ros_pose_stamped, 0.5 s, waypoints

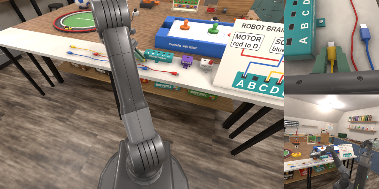R 594 31 19, -21 -71 -67, -96 28 0, 16. Base. Camera -90 4 457, 66 3 -75, 4 -100 0
pose: {position: {x: 0.5941, y: 0.0306, z: 0.0186}, orientation: {x: 0.547, y: -0.732, z: 0.243, w: 0.324}}
gripper: {position: 0.0160}
base: {forward: 0.0000, left: 0.0000, turn_left: 0.000}

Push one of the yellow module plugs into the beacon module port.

pose: {position: {x: 0.5881, y: 0.0161, z: 0.0564}, orientation: {x: 0.502, y: -0.787, z: 0.234, w: 0.271}}
gripper: {position: 0.0000}
base: {forward: 0.0001, left: 0.0001, turn_left: 0.000}
